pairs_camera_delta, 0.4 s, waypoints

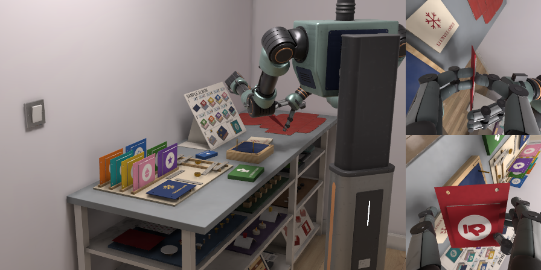R 344 -73 2430, -69 72 1, -59 -56 -57, 126, tips 0 -77 145, 12 75 146, -12 75 146. L 292 -117 2460, 63 52 58, 66 -75 -5, 0, tips 0 10 129, 12 -7 130, -12 -7 130. Base. Camera 741, 0 -96 -26

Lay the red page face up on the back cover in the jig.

R: position x=-1 y=+1 z=+0 rotation rx=+0.4 ry=+0.1 rz=-0.5 grip=-7 thumb thumb_x=+0 thumb_y=+7 thumb_z=+1 index index_x=+0 index_y=-10 index_z=+1 middle middle_x=+0 middle_y=-10 middle_z=+1 | L: position x=+0 y=+0 z=+0 grip=+1 thumb thumb_x=+0 thumb_y=-5 thumb_z=-3 index index_x=+0 index_y=+4 index_z=-2 middle middle_x=+0 middle_y=+5 middle_z=-3 | base forward=+0 left=+0 turn_left=+0.0
